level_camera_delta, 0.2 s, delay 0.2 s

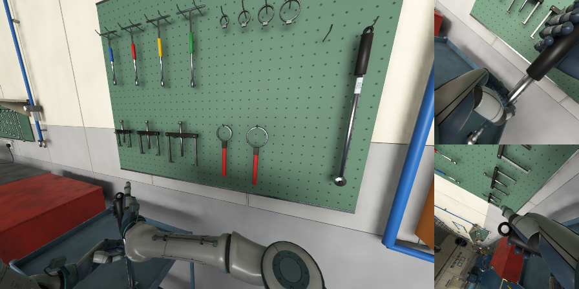R -369 288 430, -98 -18 6, 4 10 99, 0, tips 65 96 79, 21 43 87, 5 35 82, -11 34 78, -29 47 77. L -316 470 424, 90 25 36, 38 -2 -93, 14, tips 15 -31 122, 21 -61 122, 4 -59 123, -13 -60 119, -28 -58 108. Camera 1460, 0 21 98, 100 0 0

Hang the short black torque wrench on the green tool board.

R500500500500500501500t500500501i500519515m500528526r499524523l499510514 L499500501500500500486t505460478i499519494m501514494r501504499l500501500
